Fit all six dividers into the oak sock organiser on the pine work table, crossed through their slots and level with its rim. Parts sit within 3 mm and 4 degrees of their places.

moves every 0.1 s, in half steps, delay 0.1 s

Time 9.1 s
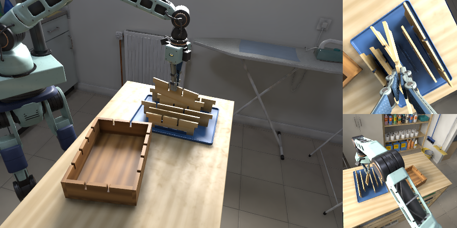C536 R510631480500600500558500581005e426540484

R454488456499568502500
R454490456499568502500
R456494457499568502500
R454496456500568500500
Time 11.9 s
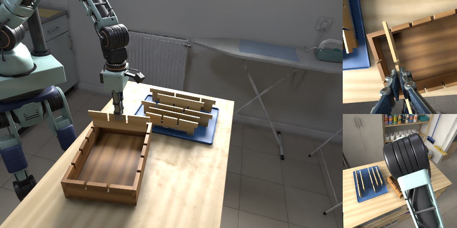C536 R461636431500600500492500400005e408519482

R496526500500500491500
R497532501
R497530501499500497500
R498522499
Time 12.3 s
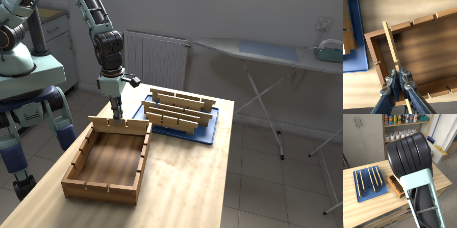C536 R461642431505600500492500400005e407518481

R496514500500500500500
R497512501502500505500
R504514500502500510500
R504526500
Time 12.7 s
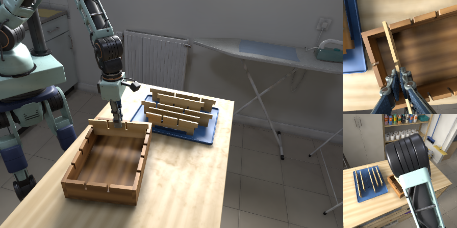C536 R460645431503600500492500400005e409520481

R502536501500500504500
R502538501
R502540501
R500532500
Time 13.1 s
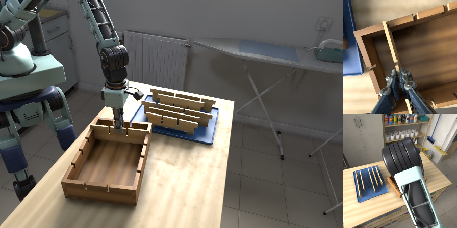C536 R461653431499600500493500400005e415525480

hold
R500504500
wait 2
R500504500500500500522
hold
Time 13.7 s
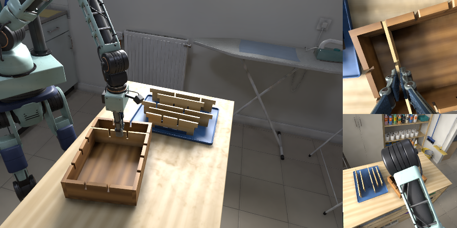C536 R461656431499600500493500400005e416527479

hold
hold
hold
hold
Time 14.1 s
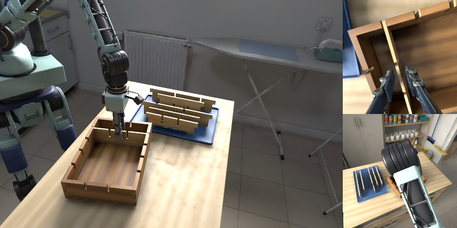C536 R461656431499600500493500400028e417528479

R500492500
R500478500
R504454502501500498500
R506430505500500496500
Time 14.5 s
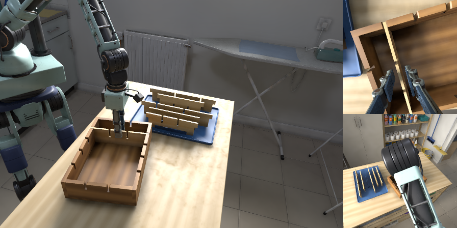C536 R461653431499600500493500400028e416526480

R522426515499502488500
R549442532498506477500
R569462542498508468500
R573480546497508465500
